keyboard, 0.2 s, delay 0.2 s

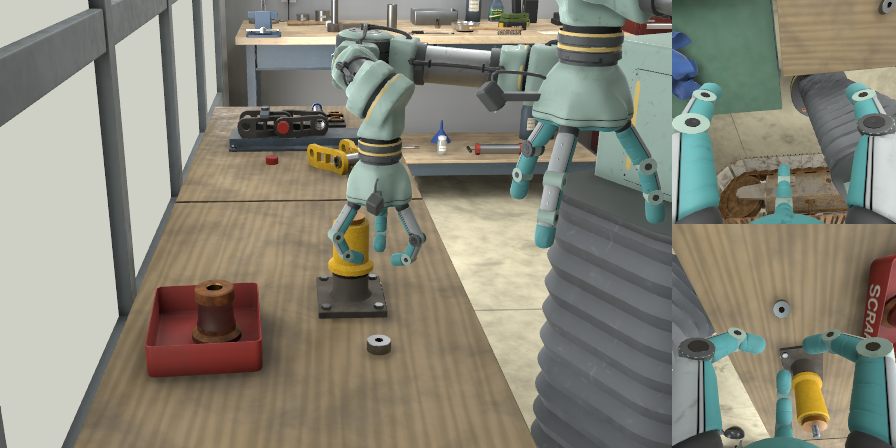R 61 460 1105, 0 100 1, -80 0 59, 45, tips 0 -31 132, 26 15 132, -27 15 132. L 239 276 795, 0 100 0, -46 0 89, 142, tips 0 82 147, 71 -41 147, -71 -41 147. Base. Camera 1448, 0 34 94, 100 0 0

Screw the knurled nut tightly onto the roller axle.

R> d1 f22 x1
